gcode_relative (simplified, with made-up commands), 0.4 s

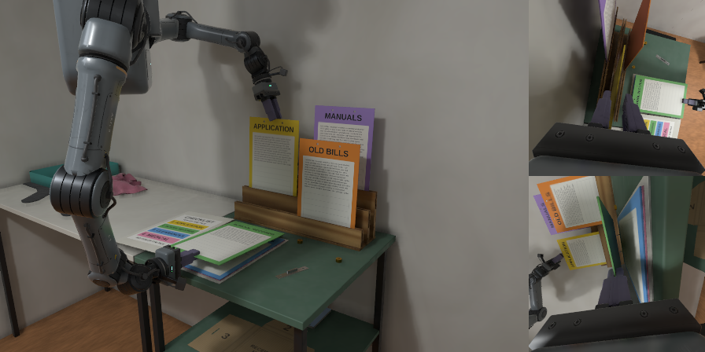R 171 -19 49, 74 67 -7, -5 -5 -100, 2. L 495 314 395, 25 -35 -91, -74 -67 6, 24. Base. Camera 143 -1180 595, 20 94 -26, 98 -21 -1

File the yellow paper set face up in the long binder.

T1 G91 G1 X1.2 Y-1.1 Z-7.7 A0.2 B-0.1 C0.0 S0.0
T2 G91 G1 X-0.9 Y-0.4 Z-8.7 A0.1 B-0.6 C0.0 S23.7
